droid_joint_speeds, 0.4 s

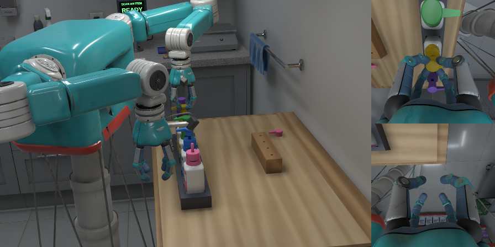R joints 60 91 -51 132 -81 88 -5, 330 -349 241, 1 0 -100, -49 -87 -1, 41, tips 0 -27 123, 28 0 123, 0 27 123, -28 0 123. L joints 87 54 -78 138 -88 82 -16, 281 150 207, 1 -1 -100, -46 -89 0, 20, tips 0 17 121, 17 0 121, 0 -17 122, -17 0 122. Torso joints 534. Base. Camera 609 -1228 730, -21 90 -38, 98 21 -5

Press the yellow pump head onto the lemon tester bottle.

[0.00, -0.01, 0.00, -0.01, 0.00, 0.00, 0.00, 0.67, 0.000, 0.000, 0.000, 0.000, 0.000, 0.000, 0.000, 0.000, 0.000, 0.000, 0.000, 0.000, -0.07, -0.02, -0.05, -0.01, -0.11, -0.02, 0.00, 0.96, 0.000, 0.000, 0.000, 0.000, 0.000, 0.000, 0.000, 0.000, 0.000, 0.000, 0.000, 0.000, -0.001, 0.000, 0.000, 0.000]
